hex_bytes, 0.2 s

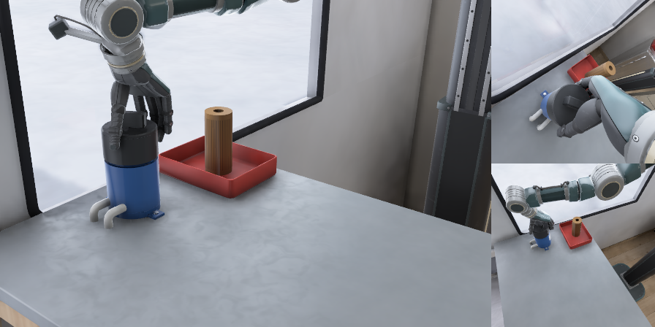R -184 346 901, -7 98 -21, 31 22 93, 90, tips 17 -6 124, 22 99 125, 5 98 126, -13 93 121, -28 94 108. Base. Camera 1298, 1 40 92, 100 -2 0

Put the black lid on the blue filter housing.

7F67EF8038067FD8741358206BF7EC8069067ED7F788D8068008008007FF80C7F5800800800
